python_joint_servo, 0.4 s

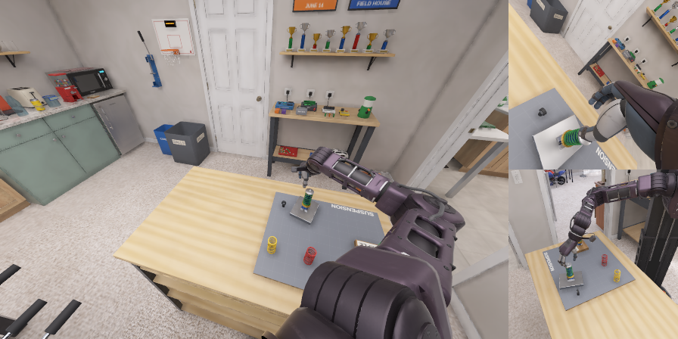R joints -40 72 40 99 48 -65 47, 369 -567 194, -2 -2 -100, 71 -70 0, 43, tips 12 12 104, 20 67 105, 5 67 105, -8 34 56, -18 32 50. Torso joints 814. Base. Head -42 38. Camera 112 -62 672, 59 -52 -62, -67 -74 0
arm.servo_j([-0.690, 1.255, 0.697, 1.730, 0.846, -1.142, 0.824])
arm.gripper.move(0.043)
arm.move_thumb(0.012, 0.012, 0.104)
arm.move_index(0.020, 0.067, 0.105)
arm.move_middle(0.005, 0.067, 0.105)
arm.move_ring(-0.008, 0.034, 0.056)
arm.move_little(-0.018, 0.032, 0.050)
torso.move(0.814)
base.move(0.000, 0.000, 0.000)
head.move(-0.732, 0.667)

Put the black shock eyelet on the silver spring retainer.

arm.servo_j([-0.691, 1.252, 0.701, 1.733, 0.845, -1.144, 0.822])
arm.move_thumb(0.012, 0.011, 0.104)
arm.move_index(0.020, 0.066, 0.105)
arm.move_little(-0.017, 0.032, 0.050)
base.move(-0.001, 0.000, 0.170)
